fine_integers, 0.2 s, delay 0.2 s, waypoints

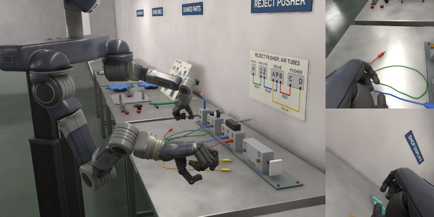R 590 -281 228, 61 0 -79, 75 31 59, 14, tips 17 26 106, 17 67 107, 6 44 75, -10 40 66, -22 39 59. L 256 587 102, 30 31 -90, 92 -35 18, 11, tips 17 -28 106, 18 -65 108, 7 -43 74, -10 -40 66, -21 -39 60. Base. Camera 802 -1098 631, -36 90 -25, 93 36 -4
58968,-28055,22837,14984,20744,5205,1420,1677,2631,10645,1721,6749,10735,621,4352,7450,-998,4014,6625,-2170,3898,5926,25632,58745,10230,-24283,-17337,-6634,1077,1702,-2849,10603,1767,-6519,10787,654,-4334,7380,-983,-4007,6585,-2150,-3892,5970,0,0,0

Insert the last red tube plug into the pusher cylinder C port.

59036,-28113,22793,15094,20773,5232,1418,1688,2649,10584,1672,6754,10733,614,4371,7399,-970,4035,6604,-2143,3894,5961,16685,64553,7852,-22968,-20170,-3640,1185,1651,-2813,10655,1768,-6506,10789,654,-4364,7321,-990,-4047,6554,-2109,-3936,5934,38,-7,-3
